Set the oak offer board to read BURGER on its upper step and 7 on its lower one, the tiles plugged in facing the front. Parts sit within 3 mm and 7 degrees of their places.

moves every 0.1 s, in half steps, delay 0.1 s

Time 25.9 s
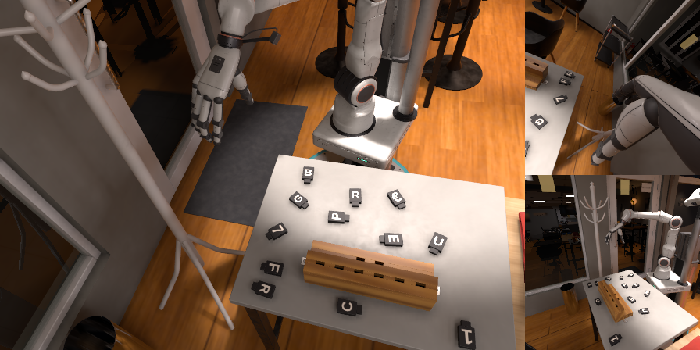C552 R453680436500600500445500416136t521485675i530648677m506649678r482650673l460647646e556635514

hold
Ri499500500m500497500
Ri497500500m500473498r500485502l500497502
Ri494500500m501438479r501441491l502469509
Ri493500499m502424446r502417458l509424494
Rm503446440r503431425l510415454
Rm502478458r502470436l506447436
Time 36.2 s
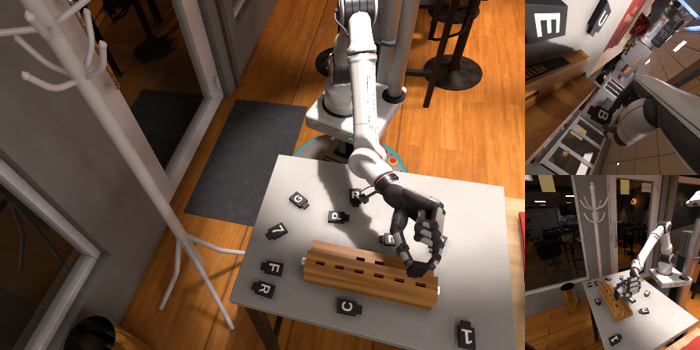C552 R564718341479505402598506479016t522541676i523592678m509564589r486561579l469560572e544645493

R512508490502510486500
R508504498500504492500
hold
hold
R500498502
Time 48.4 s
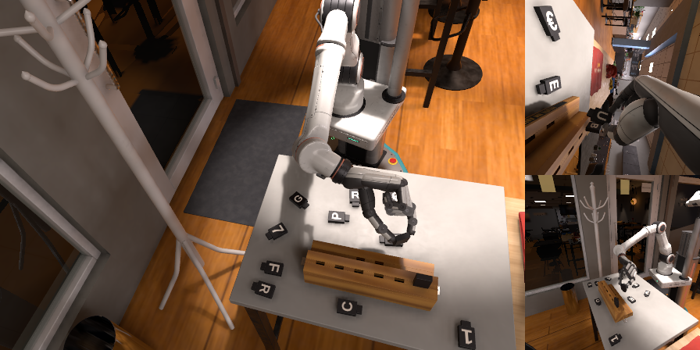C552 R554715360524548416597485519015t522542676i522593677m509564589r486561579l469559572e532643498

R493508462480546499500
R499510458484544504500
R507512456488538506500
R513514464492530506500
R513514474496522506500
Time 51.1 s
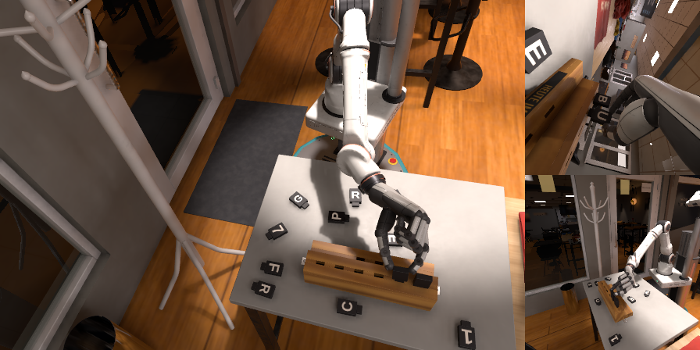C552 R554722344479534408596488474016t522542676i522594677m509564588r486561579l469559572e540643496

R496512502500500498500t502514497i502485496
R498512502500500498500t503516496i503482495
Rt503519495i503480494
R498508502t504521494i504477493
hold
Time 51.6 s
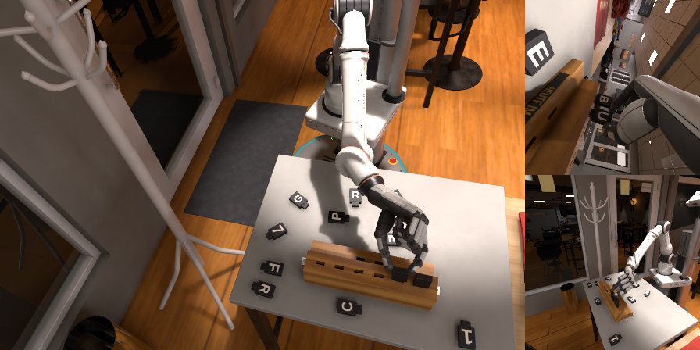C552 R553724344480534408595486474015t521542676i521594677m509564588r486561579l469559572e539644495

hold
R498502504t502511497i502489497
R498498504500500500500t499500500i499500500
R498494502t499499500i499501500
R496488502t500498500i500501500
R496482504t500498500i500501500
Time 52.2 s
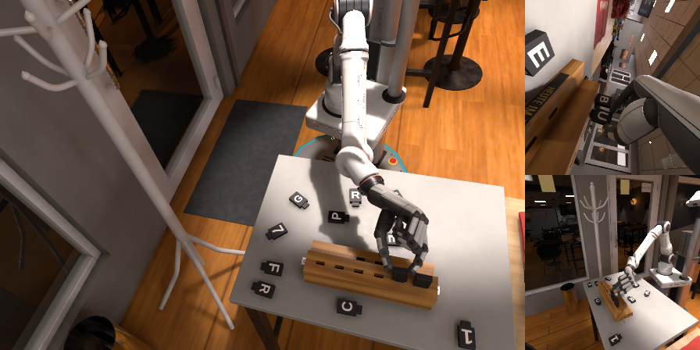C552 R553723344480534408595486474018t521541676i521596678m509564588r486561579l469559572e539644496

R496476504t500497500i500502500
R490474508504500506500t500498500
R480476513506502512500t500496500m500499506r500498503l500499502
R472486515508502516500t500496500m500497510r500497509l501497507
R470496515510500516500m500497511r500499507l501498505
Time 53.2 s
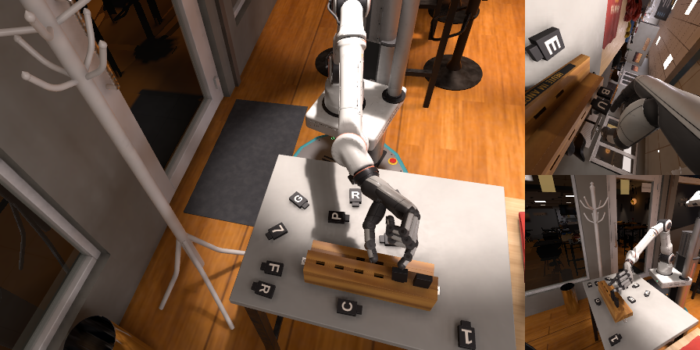C552 R547720347474537411596500472025t521534676i521599678m509562604r486558590l470555584e539641501

R504516504r500500503
R504520504i501499501r500499502
R504520502i502498501r500499502
Ri502497500
R498510504i502495500
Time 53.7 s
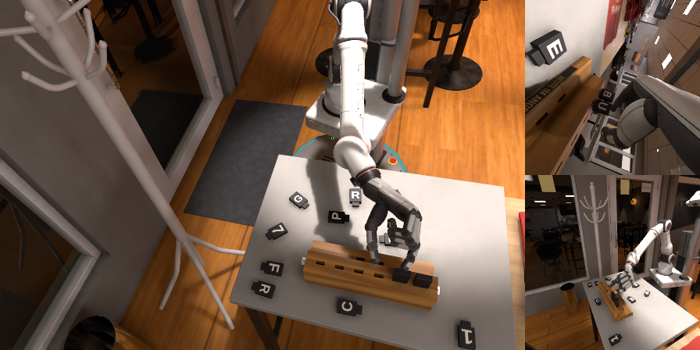C552 R548723347474537411596499472026t521534676i520602679m509562605r486557593l470555584e539642500

R498510504
Ri502496500
Ri502496499r499500500
Rt500497500i503499499
R498500504502500502500
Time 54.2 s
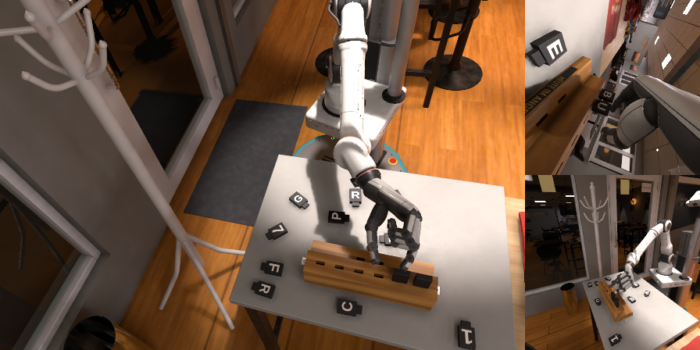C552 R548723347475537411596499472026t521534676i521600678m509562605r486557594l470555584e539642500

R498492506500500500500t500498501
R498484504i501500500
R496476502498498504500i499500500
R490474504494490514500i498502500
R482478506491482524500
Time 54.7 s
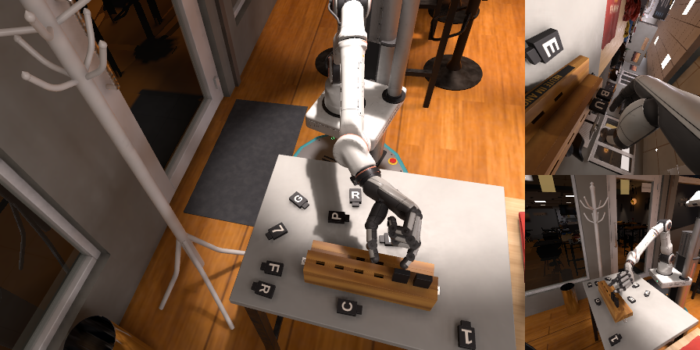C552 R548719347475535410596501474028t521531677i523600678m508562606r485557594l470555585e539641502

R474482507487472536500
R468484509483464548500
R464488513481458555500
R462490513482456559500
R460494511484456560500
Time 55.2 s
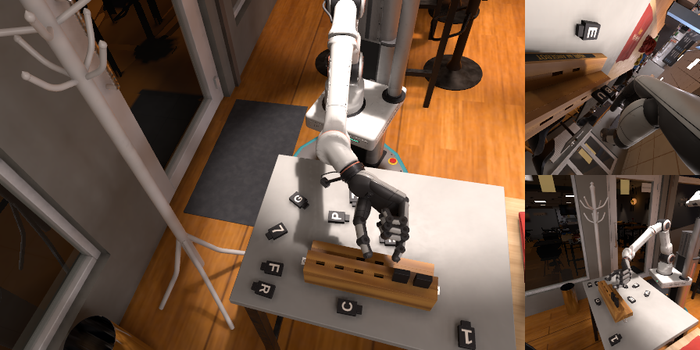C552 R541714349496514401592540501029t521531677i522601678m508562606r485557594l470555585e534641502

R458496509486454562500
R454500505488454562500
R452502503488456562500
R450502501488456564500
R452502499490458564500
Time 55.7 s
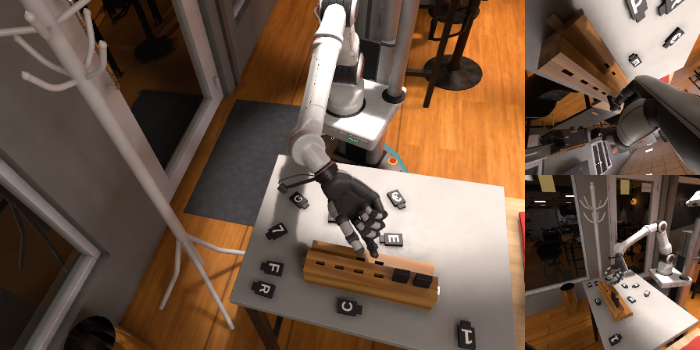C552 R531714351533508406547585524029t521531677i522601678m508562606r485557594l470555585e529644497

R448504497490456564500
R450502495492456562500
R450502495494456562500
R452500493494456564500
R452498489494456562500
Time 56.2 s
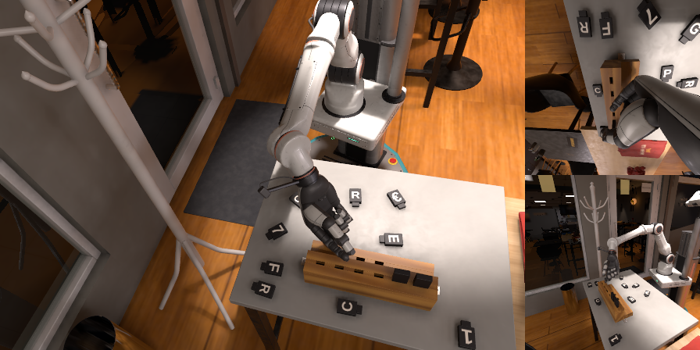C552 R519716350560530426479595521029t521531677i522601678m508562606r485557594l470555585e526649490

R454498487494454562500
R454498485496452564500
R456500483500452564500
R456502483502454562500
R456504485504456562500
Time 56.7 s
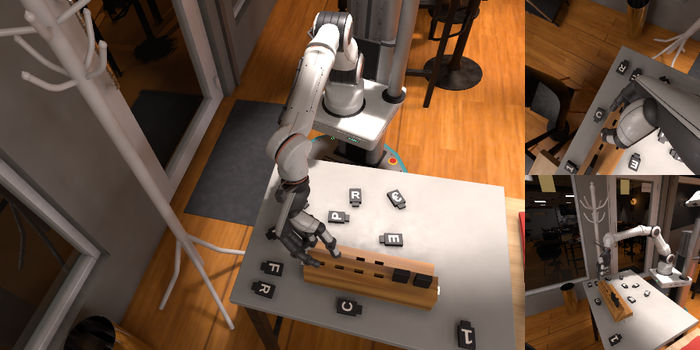C552 R505718348560565454425566495029t521531677i522601678m508562606r485557594l470555585e525654482

R456506485506456564500
R458508485508456564500
R458512485512456564500
R460516485516454564500
R464524485520452561500
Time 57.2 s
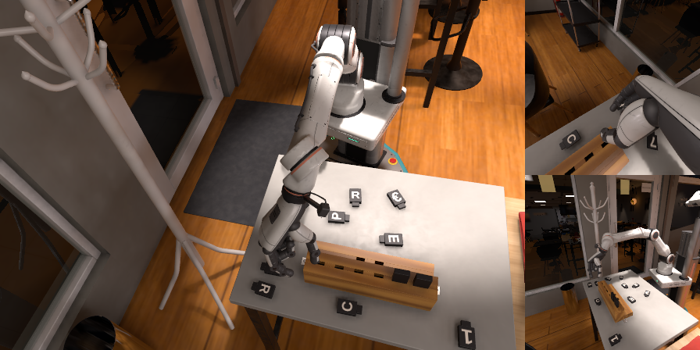C552 R491723345526595481410517460029t521531677i522601678m508562606r485557594l470555585e528660475

R466532487522452559500
R468542489525452553500
R472552491529450549500
R474564493531450543500
R476566495531454535500
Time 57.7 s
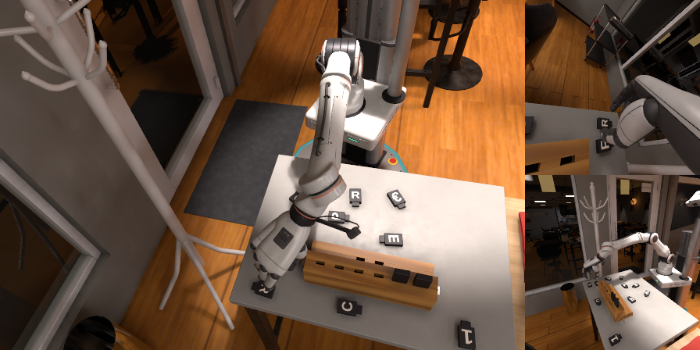C552 R479735343478597507437491423029t521531677i522601678m508562606r485557594l470555585e529666469

R480558497527460529500
R484548498521470521500
R490532502514480512500
R492522502510486508500
R496508502
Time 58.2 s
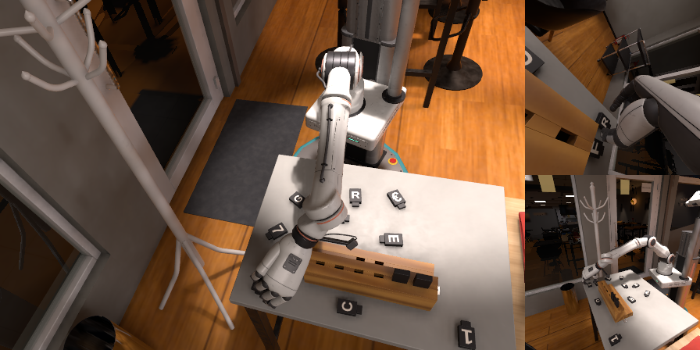C552 R473747342454587517464500407029t521531677i522601678m508562606r485557594l470555585e529671465

hold
hold
hold
R502504500
R502508496498498500500
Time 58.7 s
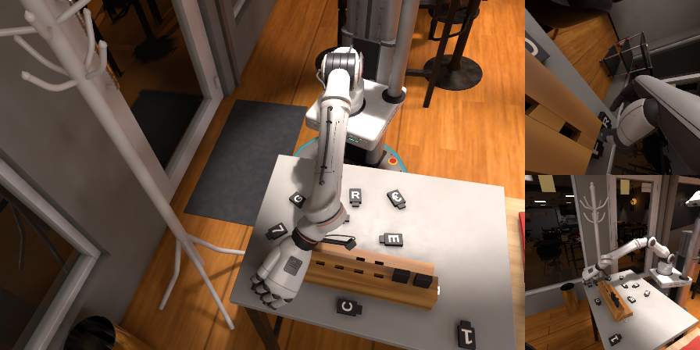C552 R473748342453587517466500406029t521531677i522601678m508562606r485557594l470555585e529671464

R502512496
R500512500
R500516502
R500516504t500504499i499499500
R500512504t500505499i499497500
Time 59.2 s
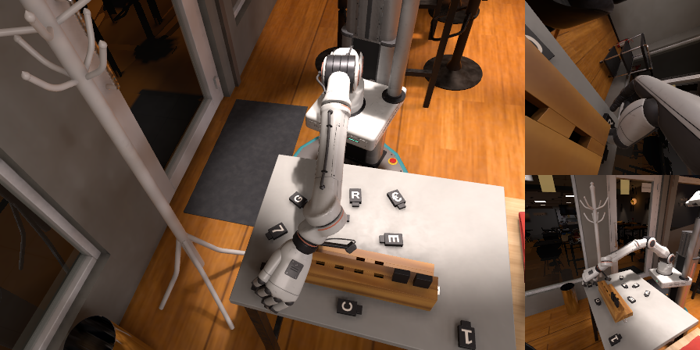C552 R473753341453587516467500406029t521531677i522601678m508562606r485557594l470555585e529673464

R500508502t500505500i499496500
Ri500496500
Rt501501500
R498502502t502509498i501491498m500500497r500501497l500500497
Rt502515497i501485497m501500495r500500496l501500496
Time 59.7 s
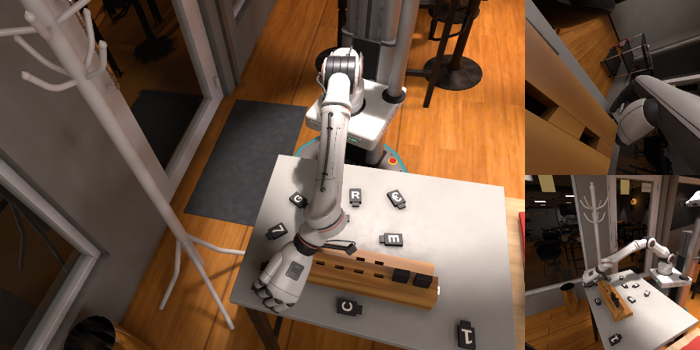C552 R473754341453587516467500406022t520536677i522598678m508562605r485557594l470555584e529673463

Rt503523494i503479494r500500496
R498496504t503521494i503480494m500500495r500500496l501501496
R498490504t503522494i503479494m500500496r500501496
R500480504t502518495i502482495m500500496r500501496l501501497
R500470502t502511498i501489498m500500496r500501496l500501497
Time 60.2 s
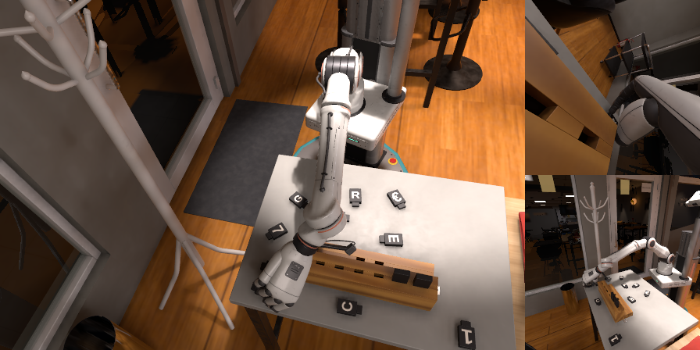C552 R473753341453587516467500406015t521541676i523592677m509562597r486557587l470557578e529672464

R500466502t501508498i500493498m500500496r500501496l500501497
R500470502m500500496r500501496l500501497
R500478502t501508498i501492498m500501496r500501497l500501497
R498488502r500501497
hold
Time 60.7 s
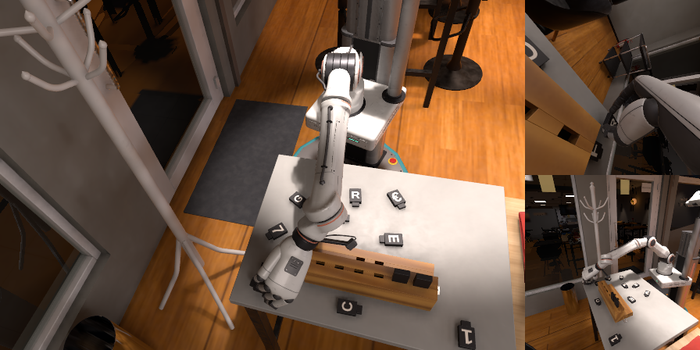C552 R473747341453587516467499406016t521541676i522593677m509562591r486559581l469558573e529671465

Rt501509498i501491498m500501499r499502499l500501499
R500498504
hold
hold
R506488502496504498500
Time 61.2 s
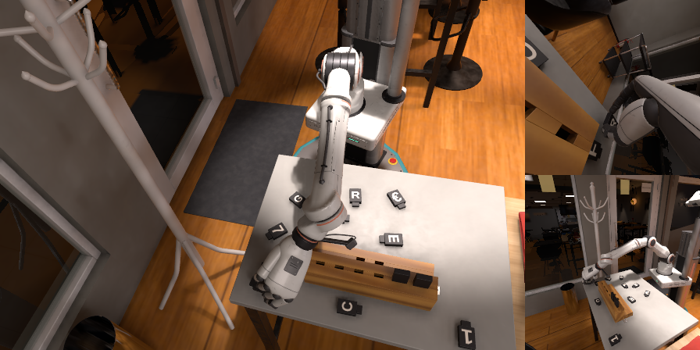C552 R473747341453587516467499406016t521541676i522593677m509564589r485560580l469560572e529671465

R512476502494510496500
R524458501488516494500
R536444501482524490500
R554424503474536487500t500510498i501490498r500501499
R568414504468544483500t501512497i502487497
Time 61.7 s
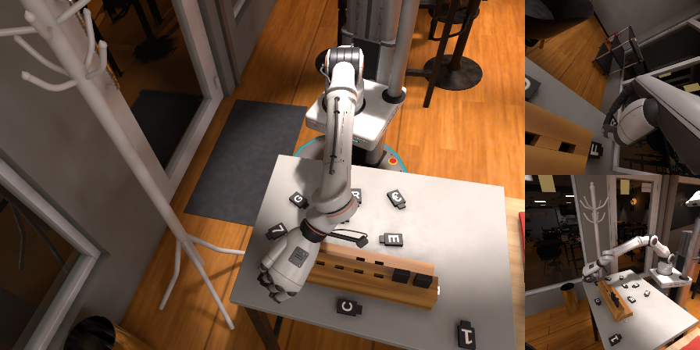C552 R482735341463592511448489415016t521541676i522593677m509564589r486560580l469560572e533667467

R588418508461552479500t501515496i502485496
R600430511457556475500t501518495i502483495
R604446513455556477500t502520494i503480494
R600460513453554479500t502522494i503478494
R594474511451550481500
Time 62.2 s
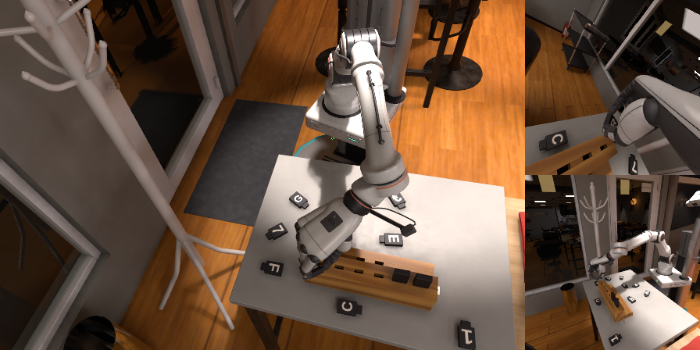C552 R507718341482597487414478455016t521541676i522593677m509564589r486561579l469560572e542660473

R586482512449546481500
R578490514448542483500
R572494516448536485500
R569500518448532483500
R561506520450528483500
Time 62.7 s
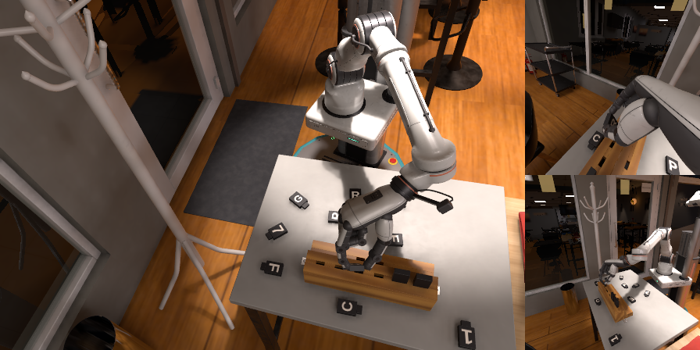C552 R531714343484580442401485507015t520541676i521592678m509564589r486561579l469560572e553653482

R551516521452524485500
R541522519456520487500
R528522517466514489500
R520518515474510489500t502519495i504481494
R512512512482506492500t501511498i502488497m500501499
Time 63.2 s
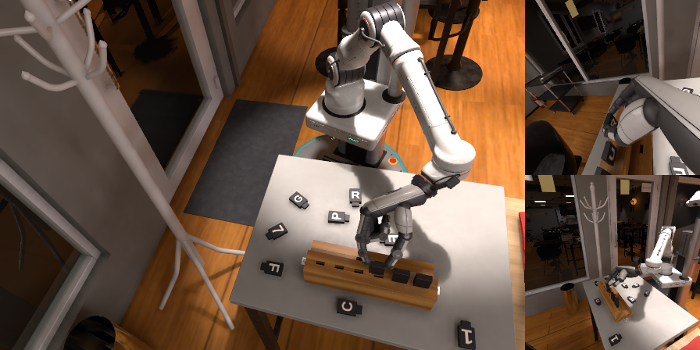C552 R541718346480555419404503527015t520541676i522593678m509564589r486561579l469560572e558652485

R506506508490502496500t500508498i501492498
R502502506t501509498
R500498504500500498500
hold
hold
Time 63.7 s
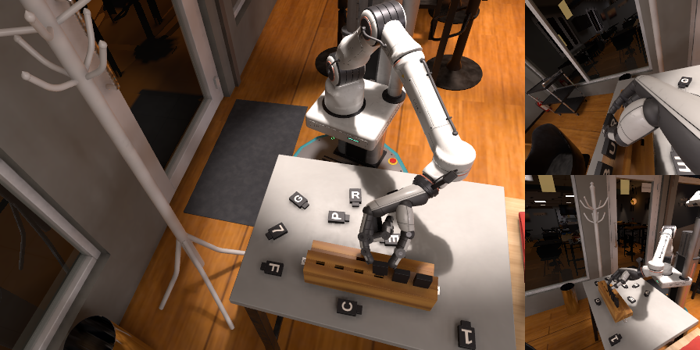C552 R542719346480552417404507527017t520540676i522593677m509565588r486561579l469560572e558651485

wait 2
R496502504498502500500
R496504506494504500500
R498506504
R498506504
R498506504
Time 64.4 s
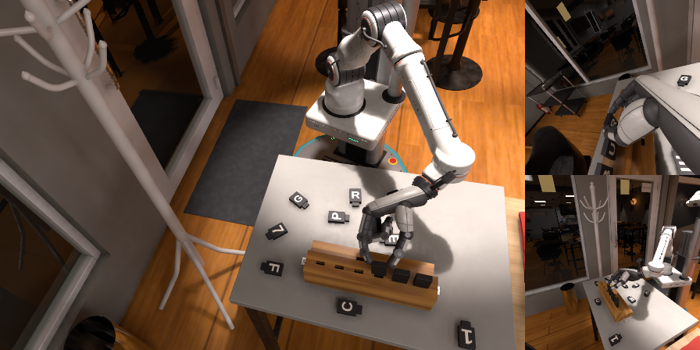C552 R542720347478550416405507529017t520540676i522593677m509565588r486561579l469560572e559652485

R500504502
R500504502
R500504502
R500506502500500502500
R500508502t501512497i501489497
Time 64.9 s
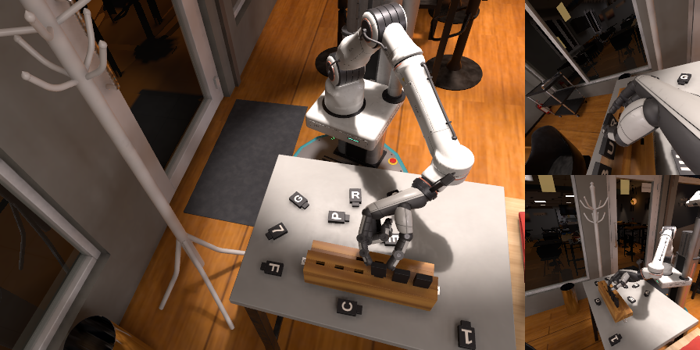C552 R542722347478550416405507529017t521540676i522593677m509565588r486561579l469560572e559652484

R502510502502500502500t501514496i502487496
R500512502502500502500t500517496i502484496
Rt500519495i503482495
Rt500521494i503479494
Rt499522493i503478493
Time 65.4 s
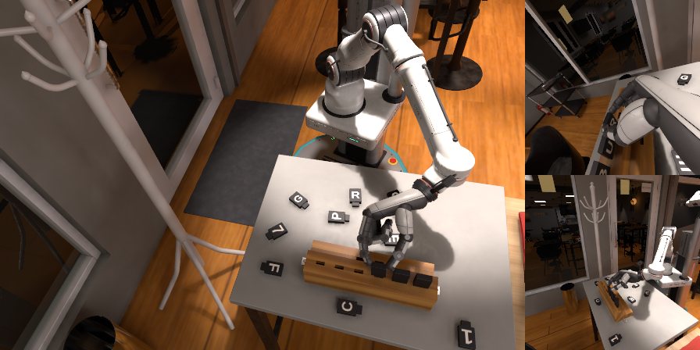C552 R542723347477550416404505529016t522541676i522593677m509565588r486561579l469560572e559653484

hold
Rt499517496i502484496
R498502502500500500500t500505499i501494499
R498498502t500499500i500501500
R498494502t500499500i500501500
R498490502t500499500i500502500
R496484502t500498500i500502500
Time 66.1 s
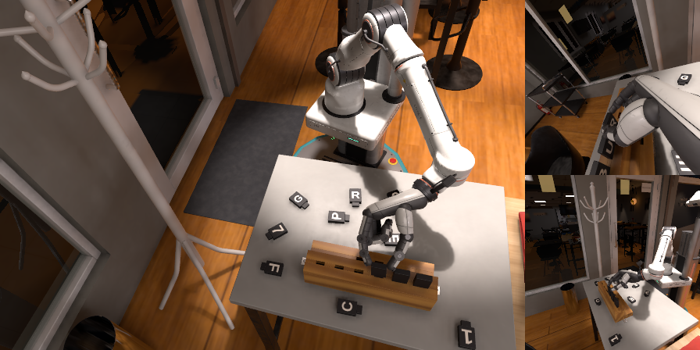C552 R542723347477550416404505529019t522539676i522594678m509565588r486561579l469560572e559653484

R494478504i500502500
R486476508500500502500t500498500i500501500
R476476513500498506500t500498500m500499504r500499502l500499502
R466486515502498506500t500497500i500501500m500497510r501495505l502496504
R462496515502498506500i499502500m500497510r500497508l501498506
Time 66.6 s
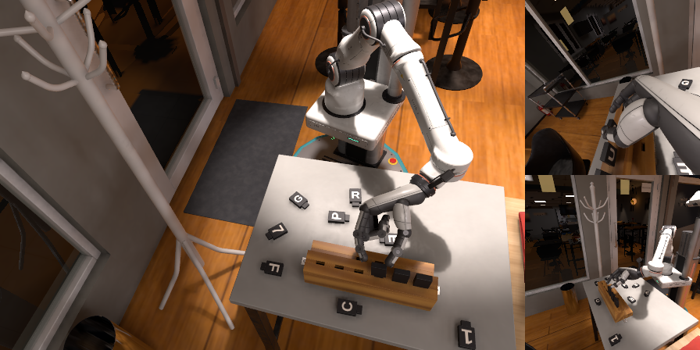C552 R538718348477550416404503528023t522536676i522596678m509564591r486560581l468559573e557650487

R478504509m500499510r500499505l501497505
R492510506m500500503r500500503l501499507
R502510504i500501500m499500503r500500503
R504512504m499500503l500501504
R506514504t498499500r500500503l500500502
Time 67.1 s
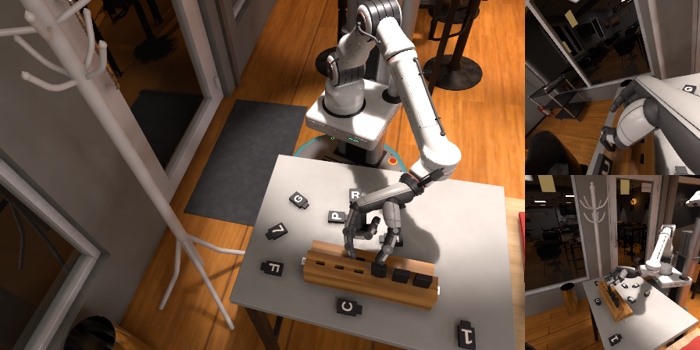C552 R534719350477549416404501527024t524535676i522599678m509561602r486557589l470555583e556649488

R504516504m500501503r500500503
R504520504t494498501r500500503
R502520504t491498501
R500516504t490498500
Rt489499500r500500501
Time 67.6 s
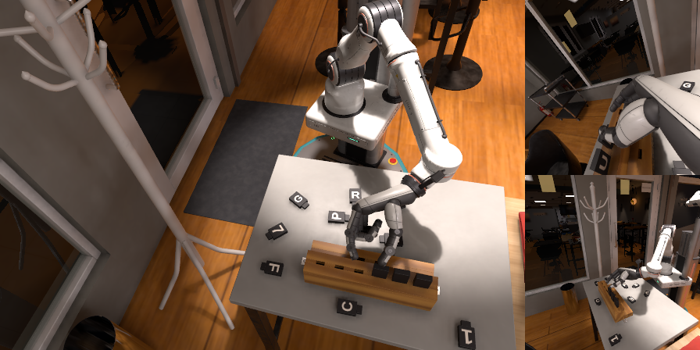C552 R536722350477549416404501527026t527533677i522600678m509562605r486557593l470555584e557650487

Rt488499499
hold
R500506502t487497499i499502500
R500500502502500502500t487496500
R500494502500500500500t487495500
